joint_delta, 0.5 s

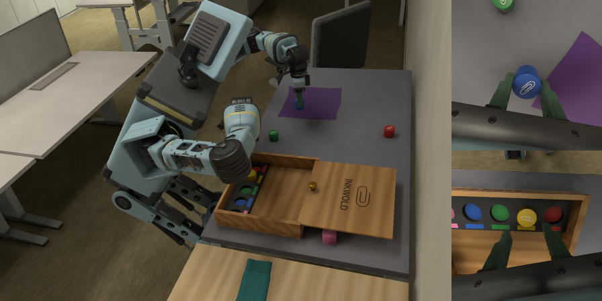R joints 140 34 -91 133 104 -87 93, 349 -107 119, 0 0 -100, -10 99 0, 49. L joints 142 50 -99 105 -78 92 -121, 515 261 137, 0 0 -100, -10 100 0, 40. Torso joints 285. Base. Camera 609 -1297 1017, -22 79 -57, 97 18 -13

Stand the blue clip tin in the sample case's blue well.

R499502500501499500499500 L500498500500500500502488 B514487445
